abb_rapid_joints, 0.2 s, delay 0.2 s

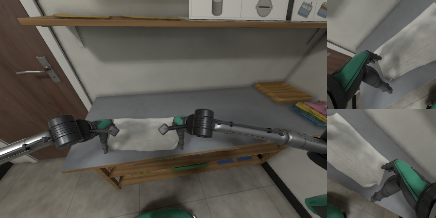R joints 62 59 -70 136 35 -83 72, 418 -128 865, -2 1 -100, 100 4 -2, 96, tips 15 -11 123, 21 101 126, 4 105 125, -12 106 122, -28 102 104. L joints 63 66 -70 133 38 -72 63, 445 168 862, 0 1 -100, -99 11 0, 96, tips 16 11 123, 21 -101 126, 4 -106 125, -13 -103 122, -28 -103 103. Torso joints 226. Base. Head -9 34. Camera 151 -13 1282, 72 -12 -68, -15 -99 2
T_ROB_R: MoveAbsJ [62.1,58.5,-70.4,136.4,34.7,-82.7,72.4], vmax, fine, tool0;
T_ROB_R: g_MoveTo 96.0;
T_ROB_R: Set_thumb [15.1,-10.8,123.4];
T_ROB_R: Set_index [21.1,100.6,125.8];
T_ROB_R: Set_middle [4.1,105.5,125.2];
T_ROB_R: Set_ring [-12.4,105.8,121.7];
T_ROB_R: Set_little [-27.8,101.9,103.6];
T_ROB_L: MoveAbsJ [62.9,65.9,-70.0,132.9,38.2,-72.0,63.2], vmax, fine, tool0;
T_ROB_L: g_MoveTo 96.0;
T_ROB_L: Set_thumb [15.5,11.2,123.3];
T_ROB_L: Set_index [21.1,-101.2,125.7];
T_ROB_L: Set_middle [3.9,-105.7,125.0];
T_ROB_L: Set_ring [-12.9,-103.1,121.9];
T_ROB_L: Set_little [-27.9,-103.4,102.8];
Set_torso [225.6];
Set_base [0.0,0.0,0.0];
Set_head [-8.6,34.4];

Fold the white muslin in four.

T_ROB_R: MoveAbsJ [63.5,55.0,-72.1,134.1,32.7,-84.6,74.8], vmax, fine, tool0;
T_ROB_R: g_MoveTo 95.6;
T_ROB_R: Set_thumb [15.0,-12.5,122.9];
T_ROB_R: Set_index [21.2,106.1,123.8];
T_ROB_R: Set_middle [4.2,106.3,124.9];
T_ROB_R: Set_ring [-12.4,107.0,121.5];
T_ROB_R: Set_little [-28.4,104.1,102.4];
T_ROB_L: MoveAbsJ [63.3,63.0,-70.0,129.6,38.0,-72.5,62.9], vmax, fine, tool0;
T_ROB_L: Set_thumb [15.5,11.8,123.8];
T_ROB_L: Set_index [21.2,-105.9,123.6];
T_ROB_L: Set_middle [4.0,-106.4,124.6];
T_ROB_L: Set_ring [-12.9,-106.8,121.9];
T_ROB_L: Set_little [-27.8,-104.5,102.2];
Set_torso [224.2];
Set_base [0.0,-0.1,0.0];
Set_head [-8.8,34.4];
